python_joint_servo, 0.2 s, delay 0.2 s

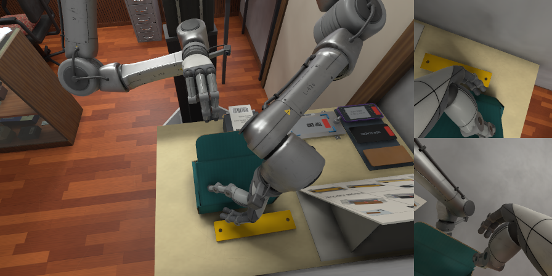R joints 27 26 -75 119 -57 -94 86, 523 -52 1065, 78 -5 -62, 62 -12 78, 40, tips 14 22 134, 26 79 135, 7 79 135, -11 44 71. L joints 60 19 -66 68 77 -65 100, 670 -64 901, -42 -71 -57, -53 -31 79, 70, tips 12 -8 134, 26 -94 135, 7 -94 135, -11 -44 71. Torso joints 850. Base. Camera 810 -116 1423, -54 10 -84, 22 98 -2
right.servo_j([0.465, 0.451, -1.306, 2.085, -0.997, -1.646, 1.496])
right.gripper.move(0.040)
right.move_thumb(0.014, 0.022, 0.134)
right.move_index(0.026, 0.079, 0.135)
right.move_middle(0.007, 0.079, 0.135)
right.move_ring(-0.011, 0.044, 0.071)
left.servo_j([1.049, 0.339, -1.149, 1.182, 1.343, -1.137, 1.740])
left.gripper.move(0.070)
left.move_thumb(0.012, -0.008, 0.134)
left.move_index(0.026, -0.094, 0.135)
left.move_middle(0.007, -0.094, 0.135)
left.move_ring(-0.011, -0.044, 0.071)
torso.move(0.850)
base.move(0.000, 0.000, 0.000)

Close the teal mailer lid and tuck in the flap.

right.servo_j([0.504, 0.444, -1.310, 2.024, -0.973, -1.593, 1.479])
right.gripper.move(0.041)
right.move_thumb(0.014, 0.023, 0.134)
left.servo_j([1.048, 0.341, -1.150, 1.187, 1.339, -1.136, 1.743])
